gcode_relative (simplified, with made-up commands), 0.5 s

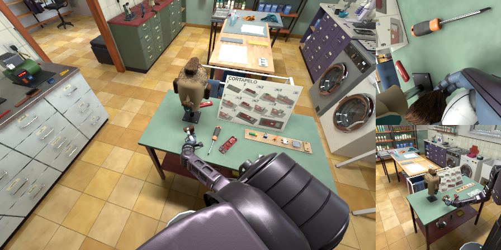R 482 -314 987, 91 -39 15, -4 -43 -90, 46, tips 13 10 104, 21 71 105, 5 67 105, -9 36 47, -18 35 43. Base. Head -35 53. Camera 111 -44 1651, 50 -34 -80, -57 -82 0

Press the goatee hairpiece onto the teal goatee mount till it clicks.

G91 G1 X42.1 Y25.4 Z20.6 A15.1 B-4.1 C-13.7 S31.4
